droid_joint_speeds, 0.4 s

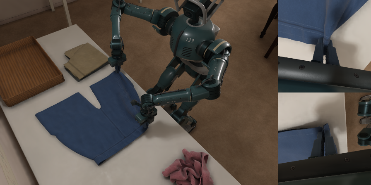R joints 111 46 -119 107 -80 73 -34, 448 -212 824, 1 0 -100, -100 0 -1, 5. L joints 102 32 -113 71 106 -78 -55, 570 222 823, 0 0 -100, -100 0 0, 7. Torso joints 263. Base. Camera 1025 700 1886, -41 -49 -77, -78 62 2

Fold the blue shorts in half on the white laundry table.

[0.09, 0.17, 0.00, 0.37, -0.06, 0.04, 0.21, 0.94, 0.10, 0.24, 0.00, 0.50, -0.08, 0.01, 0.26, 0.94, 0.000, 0.000, 0.000, 0.000]
